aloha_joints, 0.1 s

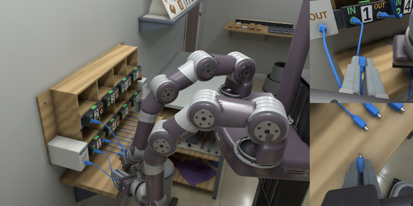R joints -22 82 25 61 96 -35 -22, 496 -150 18, 32 -48 -82, -83 -55 1, 12. L joints -11 88 36 58 -29 -85 161, 518 -9 95, 76 -64 -13, -64 -71 -30, 12. Torso joints 949. Base. Camera 325 837 902, 4 -87 -48, -100 -7 3
[-0.194, 1.544, 0.633, 1.007, -0.500, -1.477, 2.814, 0.13, -0.381, 1.425, 0.429, 1.071, 1.680, -0.607, -0.384, 0.12, 0.949, 0.000, 0.000, 0.000]

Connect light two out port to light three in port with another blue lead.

[-0.195, 1.537, 0.644, 1.018, -0.499, -1.490, 2.807, 0.00, -0.380, 1.399, 0.468, 1.078, 1.618, -0.606, -0.321, 0.01, 0.949, 0.000, 0.000, 0.000]
